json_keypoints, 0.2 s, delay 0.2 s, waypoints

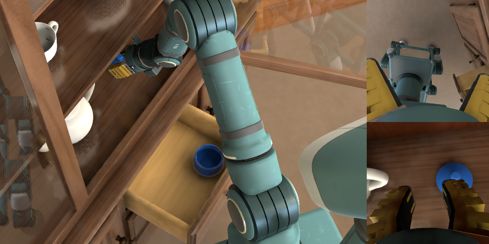R 188 -732 806, 48 -51 -72, -74 -68 -1, 37. L 461 -61 932, 0 0 -100, 0 -100 0, 87. Camera 365 183 2094, -18 -47 -87, -94 33 1
{"right": {"points": [131.2, -671.0, 891.6, 209.4, -713.1, 805.9, 167.3, -751.8, 805.6]}, "left": {"points": [460.7, -61.1, 1052.2, 460.8, -114.7, 932.2, 460.8, -7.7, 932.1]}}

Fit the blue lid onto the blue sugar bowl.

{"right": {"points": [122.1, -726.0, 863.5, 192.1, -768.6, 771.6, 148.9, -803.8, 771.9]}, "left": {"points": [460.9, -61.3, 1052.0, 460.9, -114.8, 932.0, 460.9, -7.8, 932.0]}}
